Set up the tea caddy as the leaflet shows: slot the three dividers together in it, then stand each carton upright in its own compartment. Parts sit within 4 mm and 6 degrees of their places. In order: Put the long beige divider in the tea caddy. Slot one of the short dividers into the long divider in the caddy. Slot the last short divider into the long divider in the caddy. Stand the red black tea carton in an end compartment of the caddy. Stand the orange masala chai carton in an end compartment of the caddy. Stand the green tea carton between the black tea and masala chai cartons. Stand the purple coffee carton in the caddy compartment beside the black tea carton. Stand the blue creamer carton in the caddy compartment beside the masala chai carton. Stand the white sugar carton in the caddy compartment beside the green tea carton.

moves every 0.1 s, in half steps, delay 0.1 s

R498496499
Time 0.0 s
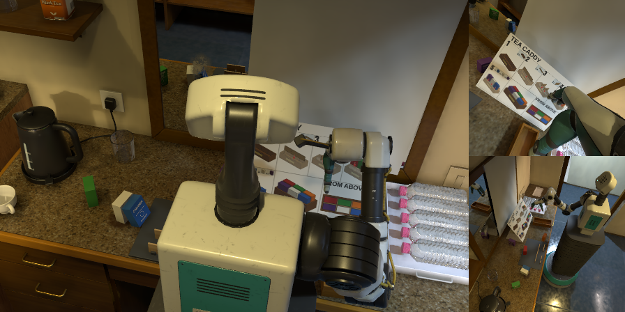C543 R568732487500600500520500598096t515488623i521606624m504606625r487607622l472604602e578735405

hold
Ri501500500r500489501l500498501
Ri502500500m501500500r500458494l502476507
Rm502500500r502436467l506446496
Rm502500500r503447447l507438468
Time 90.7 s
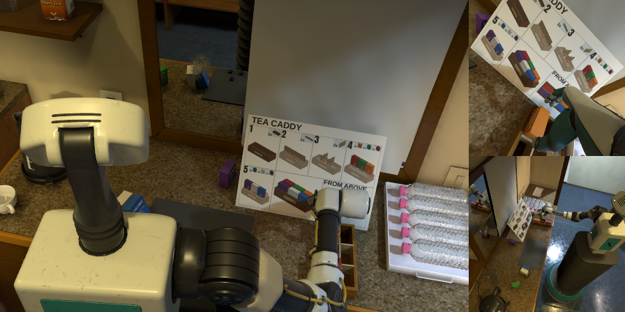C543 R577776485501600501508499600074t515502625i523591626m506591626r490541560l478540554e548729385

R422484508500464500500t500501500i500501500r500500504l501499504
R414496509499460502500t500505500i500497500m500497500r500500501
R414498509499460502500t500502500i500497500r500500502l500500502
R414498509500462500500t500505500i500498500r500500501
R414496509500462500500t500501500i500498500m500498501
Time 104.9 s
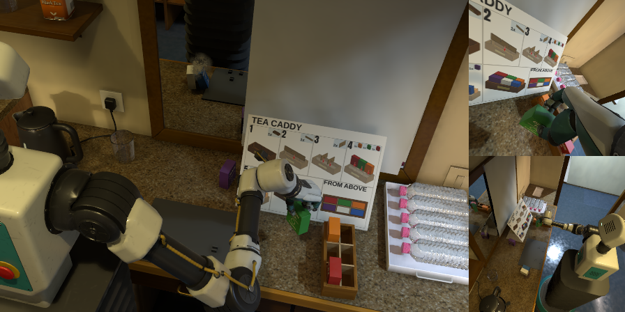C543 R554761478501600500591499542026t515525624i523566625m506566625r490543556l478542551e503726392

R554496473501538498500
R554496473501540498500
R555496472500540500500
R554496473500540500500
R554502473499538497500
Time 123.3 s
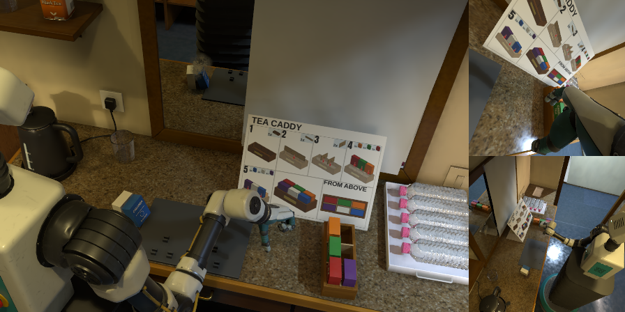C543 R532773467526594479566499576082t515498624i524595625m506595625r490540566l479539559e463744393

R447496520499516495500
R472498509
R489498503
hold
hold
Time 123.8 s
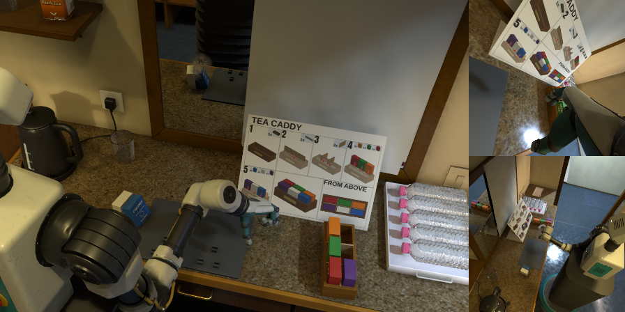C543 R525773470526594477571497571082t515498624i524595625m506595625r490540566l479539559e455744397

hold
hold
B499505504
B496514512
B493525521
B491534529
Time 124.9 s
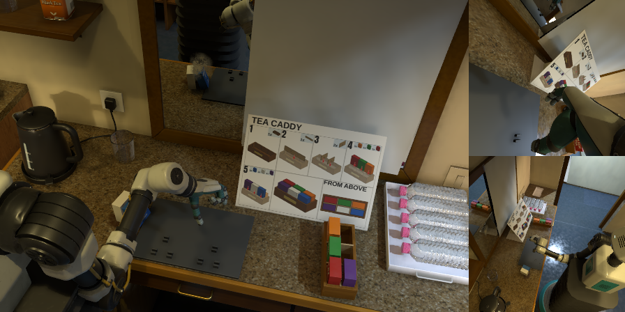C543 R480773491530594482558498582082t515498624i524595625m506595625r490540566l479539559e420744409

B486552544
B487549542
B488542536
B491535530
B494524521
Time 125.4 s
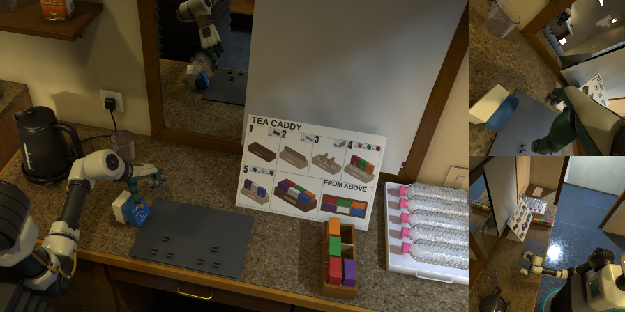C543 R438773503533594486545498589082t515498624i524595625m506595625r490540566l479539559e393744413

B496515513
hold
hold
hold
hold
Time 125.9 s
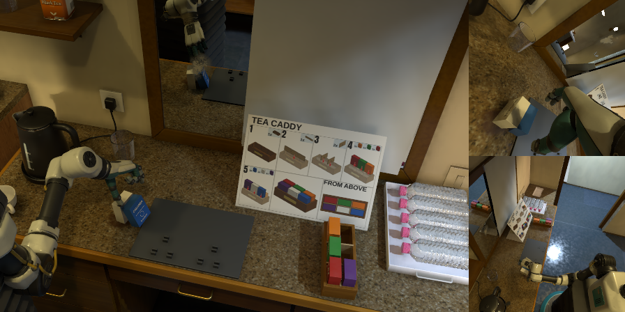C543 R430773505533594487542498591082t515498624i524595625m506595625r490540566l479539559e389744413

hold
hold
R494518499
R495540501500498500500
R495552501
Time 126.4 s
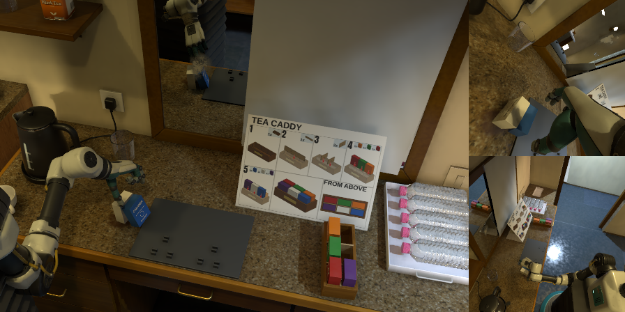C543 R429776505533594487542498591082t515498624i524595625m506595625r490540566l479539559e389744412

R497548501
R497540498
R497530498t500507500i500492500m500494500
R497516501502500501500t500513500i500486500m500488500
R497506501t500513500m500488500
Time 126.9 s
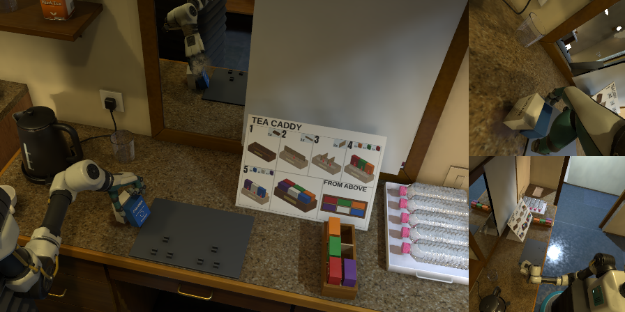C543 R429787505533594487541498591076t515501624i524591625m506592625r490540566l479539559e389745411

R498500499t500505500i500494500m500495500
Rt500501500i499499500
Rt501508500i499496500m500497499r500500499l500500499
Rt501516499i499492500m500493499r500500497l501500497
Rt501520499i499490500m500491499
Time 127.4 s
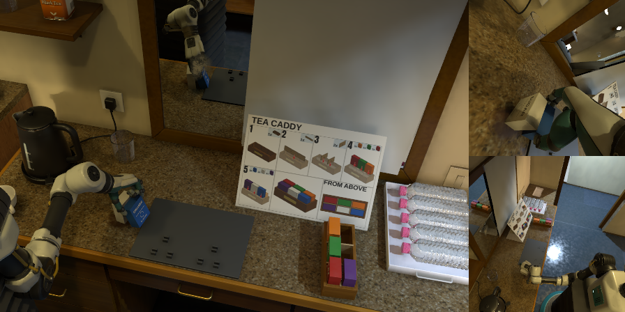C543 R429787505532594488541498591061t515509624i524584625m506585625r490540565l479539558e389745411

R498494499r500500497
R498478499t501520498i499488499m500490498r500500497l501501497
R500458500
R500436500t501519498r500500497
R503424499500498500500i500489499m500491499r500501497l500500498
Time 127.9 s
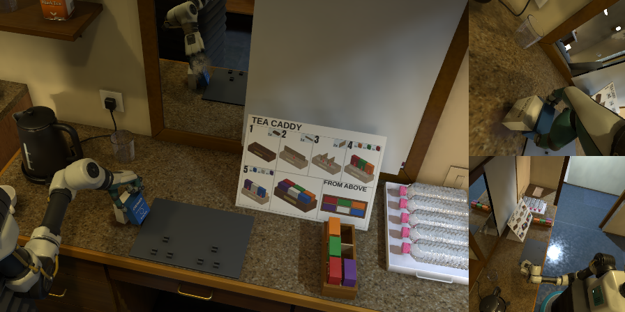C543 R429780505532594488541497591059t515510625i523583625m506584625r490540561l479540554e389745412

R515412497498494503500
R536410497498490508500t500517498i500490499m500492499r500501497l500500498
R564424497499484513500l500501498
R585448496501480519500r500501498
R601470493500476521500t501516499i499491500m500493499
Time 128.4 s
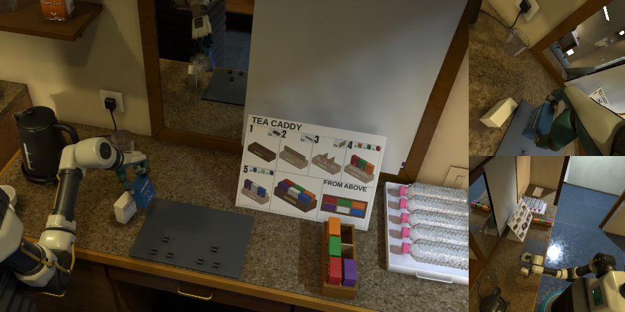C543 R441762505525596491531501595059t514509624i524583625m506584625r490541557l479541551e407743414

R603484492502472522500i499492500r500501499l500501500
R606492491503472523500t502515499r499501499
R606494491503472523500l500501500
R601496493504474521500
R591496494505476519500
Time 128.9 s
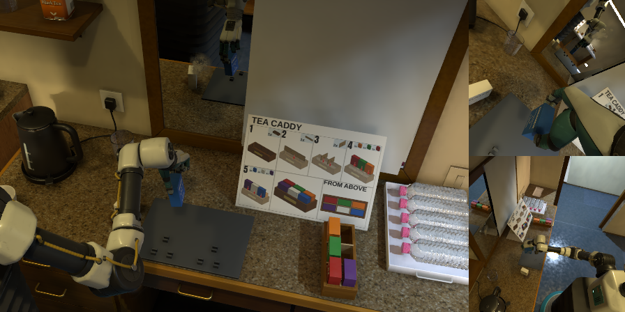C543 R467761504509600496506503600059t515509624i524583625m506584625r489543556l478542551e446726404

R572496495507482516500t501517499i499491499
R555494497506486510500
R527496497503494506500
hold
R498498499
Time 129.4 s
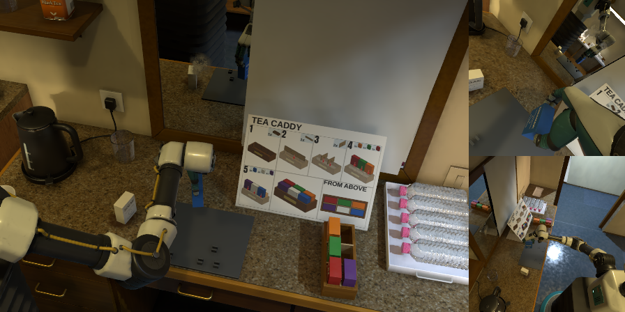C543 R478760503500600500496500600059t515509625i524583625m506584625r489543556l478542551e455717403

R498496499501500498500
hold
hold
B500498500
B501493498
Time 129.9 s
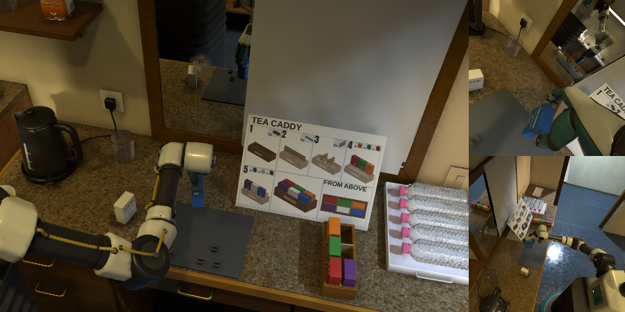C543 R479760503501600500496500600059t515509625i524583625m506584625r489543556l478542551e456717403

B503487496
B504479494
B505472492
B506465491
B508459489
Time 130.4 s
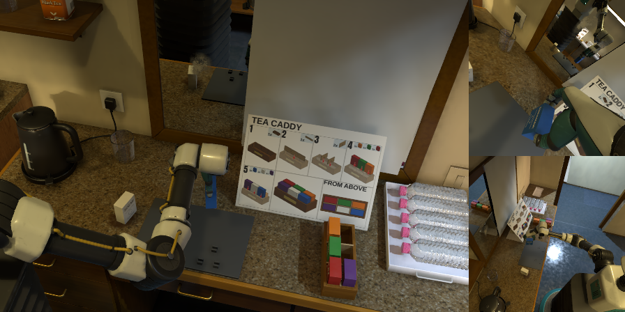C543 R493760501501600500499500600059t515509625i524583625m506584625r489543556l478542551e468716402

B508455487
B509450486
B509447486
B510445485
B510444484
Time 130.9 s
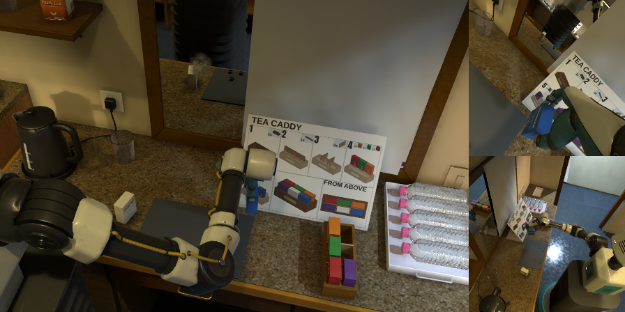C543 R526761497501600500504500600059t515509625i524583625m506584625r489543556l478542551e495717399

B510442484
B509443484
B509445485
B509448485
B509452486
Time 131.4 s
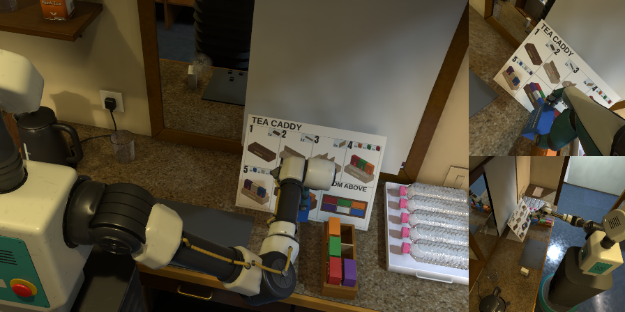C543 R561761490500600500509500600059t515509625i524583625m506584625r489543556l478542551e525717393

B508455487
B507461490
B506467491
B505473493
B504481494
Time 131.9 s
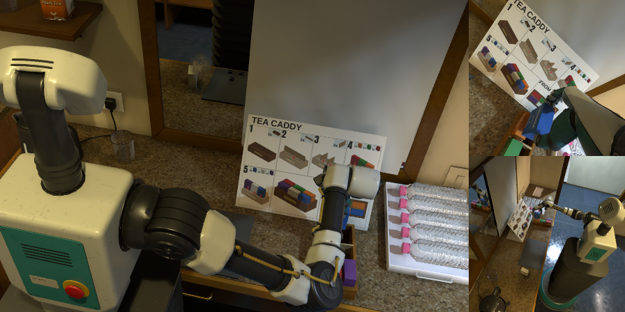C543 R585761484501600500513500599059t515509625i524583625m506584625r489543556l478542551e545717389

B502488496
hold
hold
hold
hold
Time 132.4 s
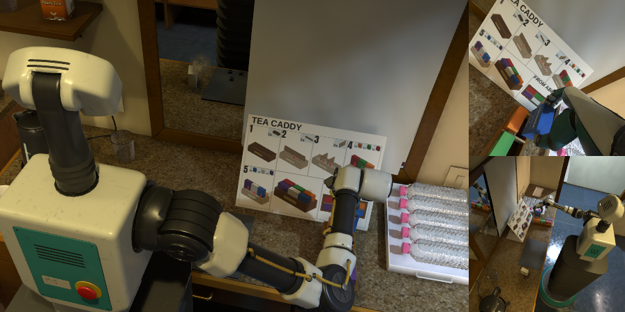C543 R588760483501600500514500599059t515509625i524583625m506584625r489543556l478542551e548717388

hold
hold
hold
hold
hold
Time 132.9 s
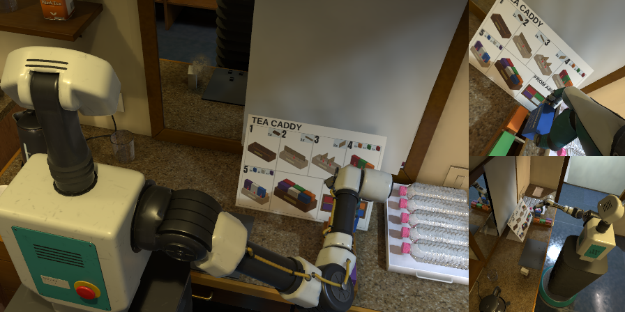C543 R588760483501600500514500599059t515509625i524583625m506584625r489543556l478542551e548717388

hold
hold
R502522504497504501500
R506548506497506501500
R501558505497504501500
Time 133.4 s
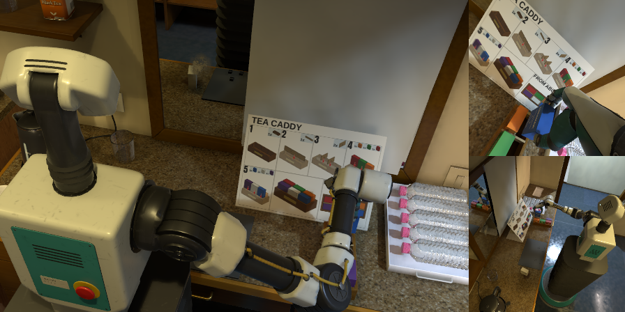C543 R589765483500600499516501599059t515509625i524583625m506584625r489543556l478542551e545719391

R499548502
R497526501
R498508499500502500500
R498496499
hold
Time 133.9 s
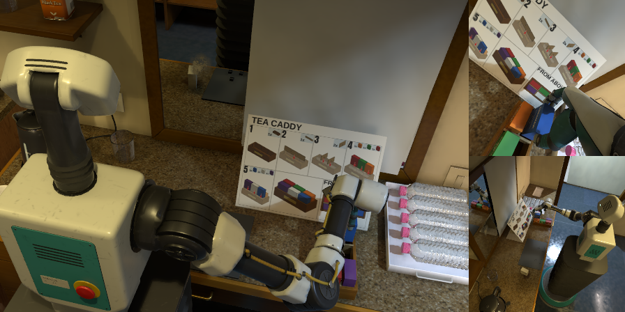C543 R589772484500600498517502598059t515509625i524583625m506584625r489543556l478542551e542722394

hold
R497504498i500492499m499493499
R498512499
R498520499500498500500
R498522499
R497528498
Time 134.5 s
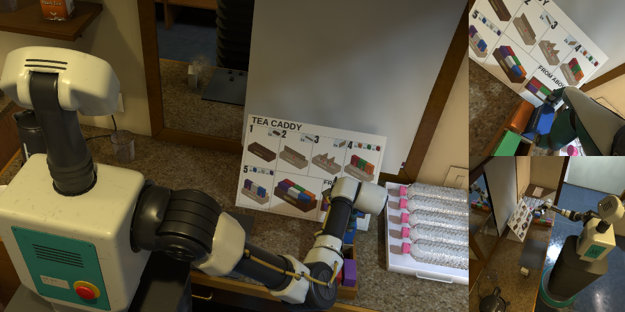C543 R589776484500600498516502599059t515509625i524583625m506584625r489543556l478542551e541723395

R497532501
R497534501t500516499i500492500
R498530499
R497518498
R498504499
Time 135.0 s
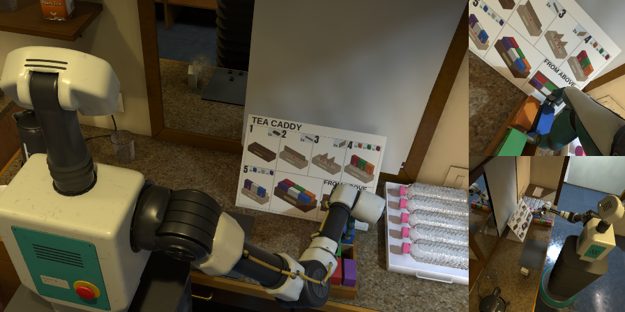C543 R589784484500600498516502599059t515509625i525583625m506584625r489543556l478542551e538725397

hold
hold
Rt501517498i499491499
Rt501509500i500496500m500496500
R498494499t500500501i501500500m500499500
Rt500498500i500502500m500502500
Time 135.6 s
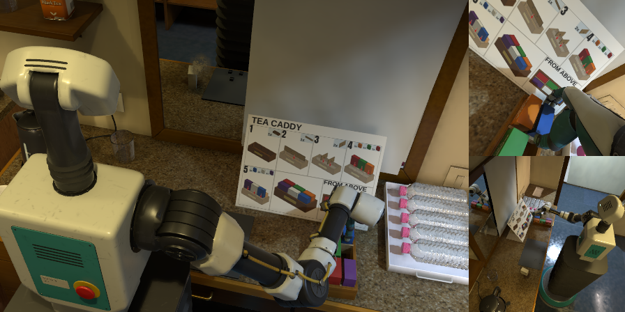C543 R589785484500600498516502599061t515508625i525583625m506584625r489543556l478542551e538725398

Rt500496500i500504500m500504500
R497482498t500493499i499510500m500509500r500499502l500499501
R497456498t500493500r500499504l500500503
R480442503500496500500t500497500i499504500m500503500l501498505
R451446509502486501500t500501500r500499507l500499503
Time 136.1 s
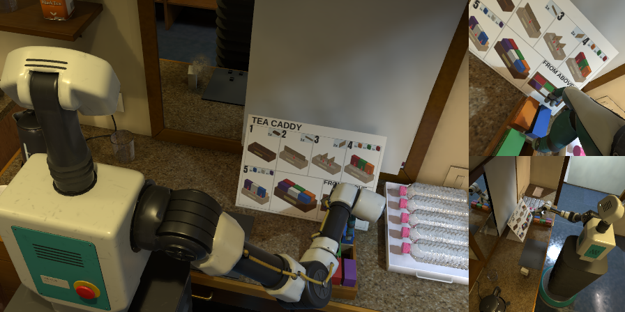C543 R588778484500600498515502599078t514500625i524593625m506593626r490542559l478541554e540724395

R420462515502476501500r501499507l501498506
R399480521500468500500t501509501i500496501m500496500r500499504l501499503
R385492524500464500500t500504500i500495500m500496500r500500502l501499504
R383498523500464500500t500505500i500497500m500497500l500500501
R383498523502464501500t500500499m500496500l500500501
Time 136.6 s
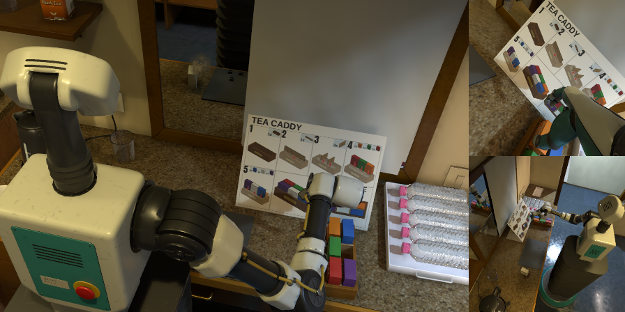C543 R564773489501600499489501599066t515507625i524588626m506588626r490541566l479539559e534730393

R387496525501464503500m500498500
R385496524501464503500t500506500i500496500m500495499r500500499l501500499
R385496524500464500500t500503500m500497500r500500501l501500500
R386498523500466500500t500505500i500496500m500496500
R393496522500468500500t500499500i500501500m501500500r500500501l500500501
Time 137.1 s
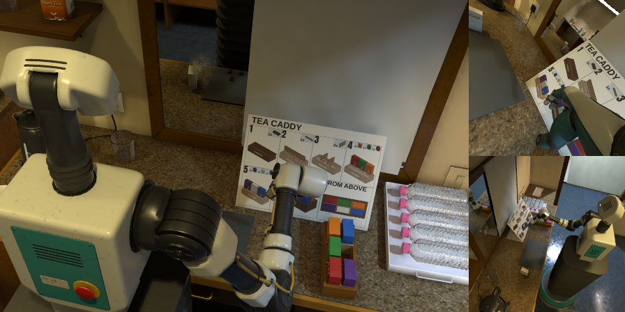C543 R535773495500600500459500591058t515511624i524584626m506583625r490540566l479539559e518738401

R406496520500470500500t500505500i500498500m500497500r500500499l500500499
R427498516500476500500t500502500i500496500m500498500r500499500l500500501
R456498509500486500500t500506500i500497500m500497500r500500499l500500499
R478498502t500499500i500497500m500499500r500500501l500500501
Rt500499500
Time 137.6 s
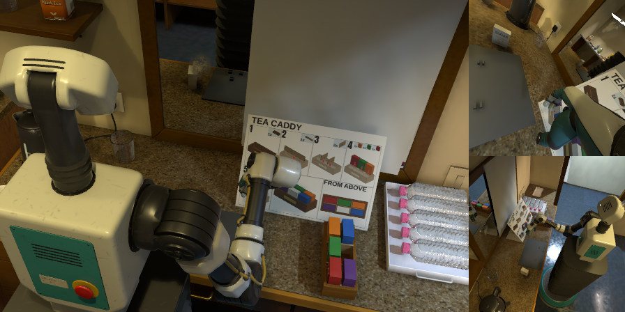C543 R519773499501600500444500583051t515515624i524581626m506580625r490540566l479539559e507741408

hold
hold
Rr500500499
hold
R497498501
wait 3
B499502503
B497506514
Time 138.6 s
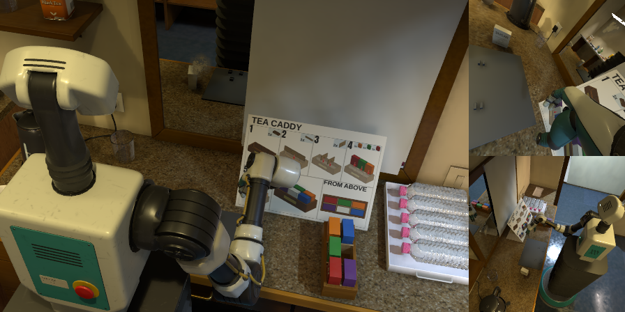C543 R519774499500600500444500583052t515513624i524580626m506580625r490540566l478539560e506741408

B494513528
B490520543
B487525555
B485529565
B483533572
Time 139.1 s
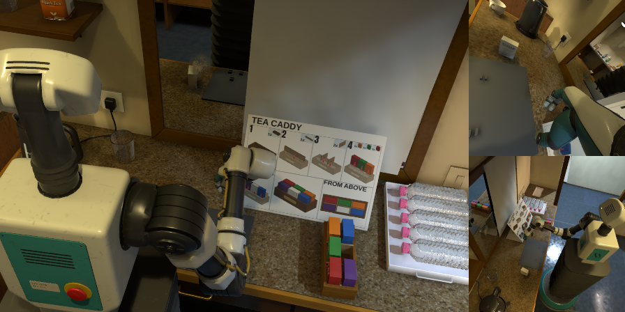C543 R493774506500600500433500574052t515513624i524580626m506580625r490540566l478539560e491741416

B482534575
B482533574
B483531570
B485529563
B488524553
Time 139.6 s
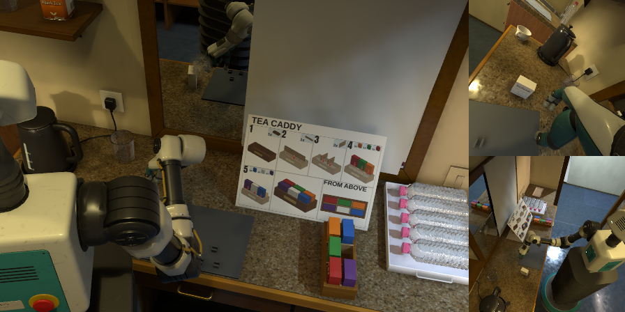C543 R443774510500600500416500554052t515513624i524580626m506580625r490540566l478539560e466741423

B491519542
B494512527
hold
hold
hold
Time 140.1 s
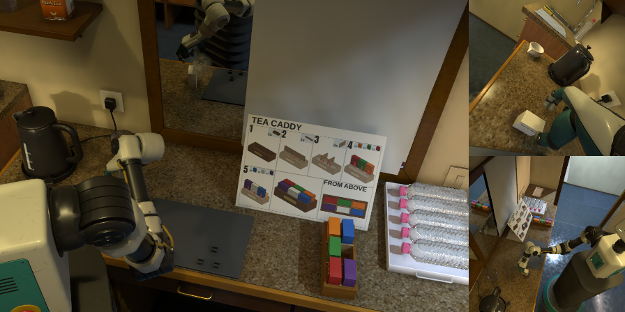C543 R423773508501600500410500544052t515513624i524580626m506580625r490540566l478539560e457741424

hold
hold
hold
hold
hold
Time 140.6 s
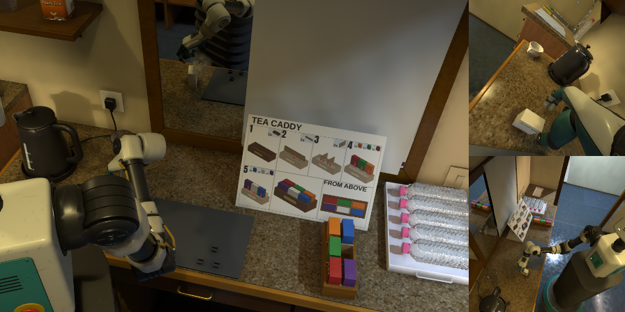C543 R424774509500600500411500545052t515513624i524580626m506580625r490540566l478539560e457741424

hold
R495508497500498500500
R490518494500496500500
R490516494
hold
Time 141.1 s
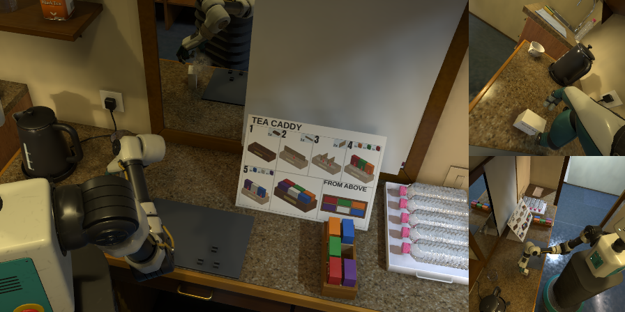C543 R423776508500600500410500543052t515513624i524580626m506580625r490540566l478539560e456741423

hold
hold
R499514497
R498530499
R498534499
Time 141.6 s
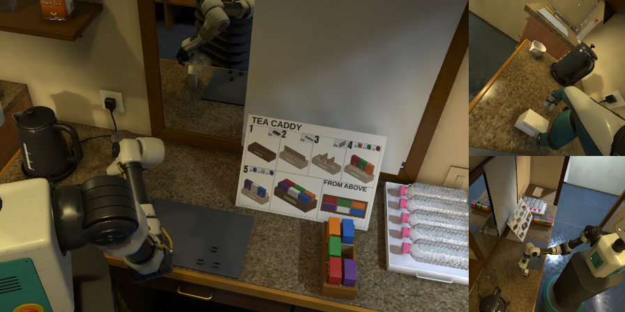C543 R423780508500600500410500543052t515513624i524580626m506580625r490540566l478539560e455742423

R498526499
R499520497
R499516497t500506500i500494500m500494500
R498508499t500512500i500488500m500488500
Rt500512500i500488500m500488500
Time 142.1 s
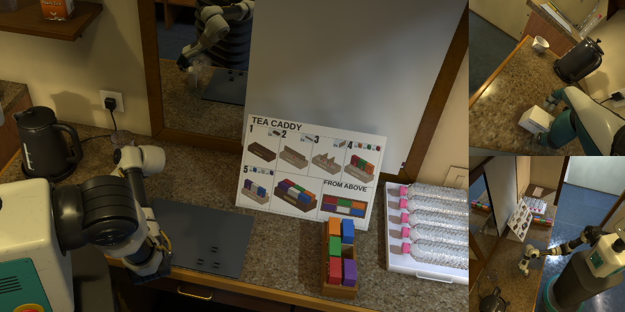C543 R423786508500600500410500543042t515518625i524575626m506575625r490540566l478539560e455742422

R498498499t500511500i500494500m500493500
Rt500503500i500495500m500495500
Rt500502499i500497499m500498499
Rt501508497i499493498m500495498r500500498l501500498
Rt501517495i499492497m500493497r500500497l501500497
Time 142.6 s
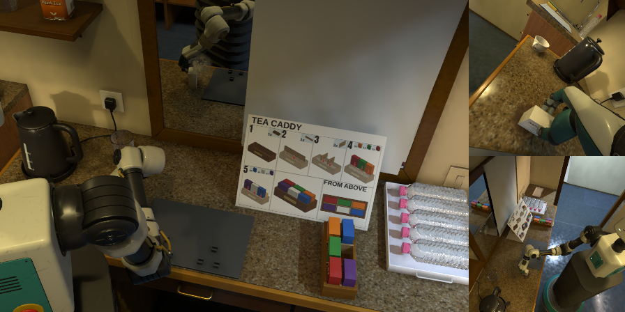C543 R423786508500600500410500543029t515524624i524567625m506568625r490540566l479539560e455742422

R498494499t502518495i499492498m500493497
R498476499t501518496i499491498m500492498r500500497l501500497
R498452499t502517496r500500497
R499428497l501500498
R505414496500498500500m499492497r500500497l500500498
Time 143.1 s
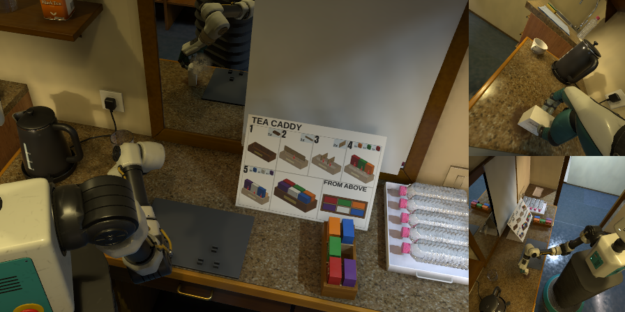C543 R423778508500600500410500543027t515526624i524567625m507567625r490540561l479539555e456742423

R525406496500490500500
R550408494500484500500r500501497l500500498
R579430490498474499500
R599456487497468501500r500501498l500501498
R610480484499464502500
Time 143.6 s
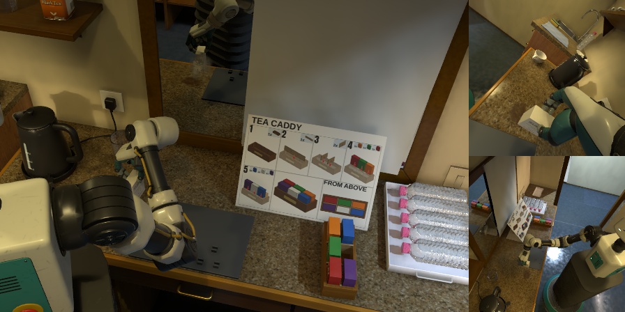C543 R437759506501600500404500527027t515525624i524567625m506567625r490541558l479539553e476734428

R615490485500462500500
R617496484500462500500r499501499l500501499
R614496486500462500500
R607498485497464501500
R599496487498468499500r500502499l500501499
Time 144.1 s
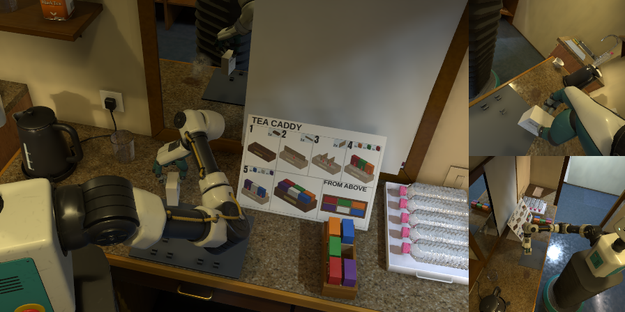C543 R466759503500600500400500495027t515525624i524567625m506567625r490542556l478541551e500717429

R582496489500474500500
R558496491500480500500
R529498493
hold
hold
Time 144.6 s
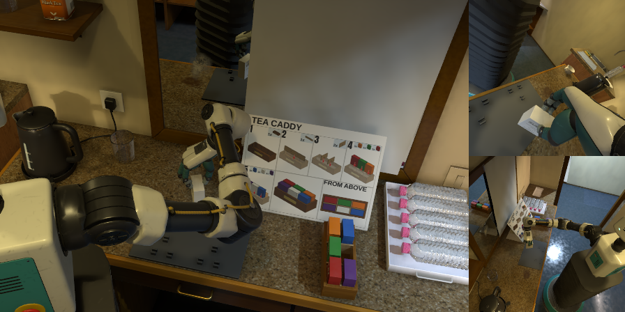C543 R480759501500600500402500480027t515525624i524567625m506567625r490543556l478542550e504712431

hold
B500499499
B499495496
B498489493
R503496499500498500500 B497483488
